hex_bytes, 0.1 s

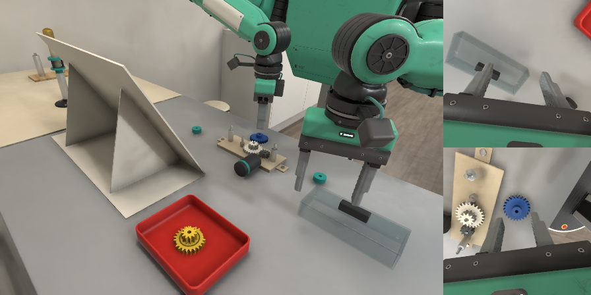R 117 295 647, 0 100 0, 23 0 97, 42. L 172 258 317, -1 100 0, -93 -1 37, 74. Base. Camera 354, 1 51 86, 100 -3 0

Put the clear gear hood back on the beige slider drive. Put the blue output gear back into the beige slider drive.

8008008008008008009E377775681C8027FE93E540800800800
